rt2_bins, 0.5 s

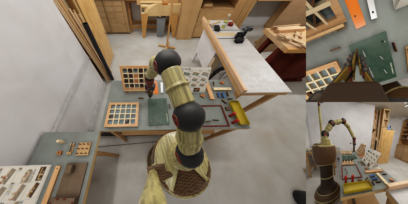R 628 73 999, 0 -2 -100, -49 -87 1, 7. Base. Camera 46 179 1891, 48 -11 -87, -22 -98 0

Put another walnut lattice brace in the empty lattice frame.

0 129 225 127 128 130 96 254 128 128 128
